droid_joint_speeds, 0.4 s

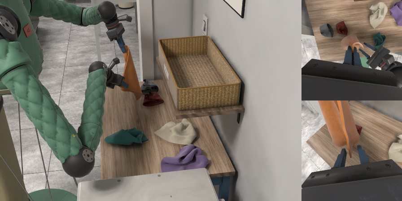R joints 31 30 -70 130 12 -70 32, 530 101 972, 52 51 -69, 75 -65 9, 35. L joints 43 52 -49 142 55 -99 52, 552 182 1130, 32 -11 -94, -33 -94 0, 3. Torso joints 856. Base. Camera 495 -1550 1871, 9 85 -52, 99 -12 -3

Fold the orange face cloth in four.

[0.00, 0.00, 0.00, -0.01, 0.00, 0.00, 0.00, 0.82, 0.00, 0.00, 0.00, 0.00, 0.00, 0.00, 0.00, 0.97, 0.000, 0.000, 0.000, 0.000]
